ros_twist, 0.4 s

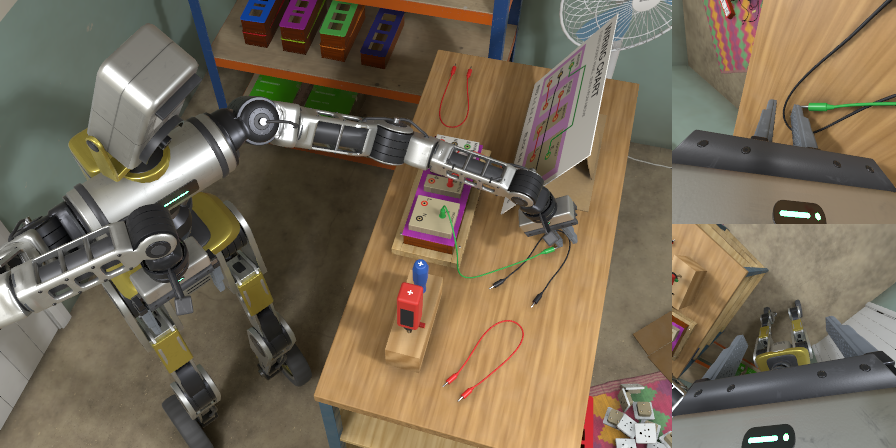R 330 -91 404, 0 0 -100, 0 -100 0, 110. L 500 676 31, 36 38 -86, -60 -61 -52, 22. Base. Camera 1011 -212 1505, -48 30 -82, 61 79 -7

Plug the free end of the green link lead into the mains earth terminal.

right_twist: {linear: {x: 0.000, y: 0.000, z: 0.000}, angular: {x: 0.00, y: 0.00, z: 0.00}}
right_gripper: {position: 0.110}
left_twist: {linear: {x: 0.002, y: -0.024, z: 0.052}, angular: {x: 0.01, y: 0.01, z: -0.01}}
left_gripper: {position: 0.022}
cmd_vel: {linear: {x: 0.000, y: 0.000}, angular: {z: 0.000}}
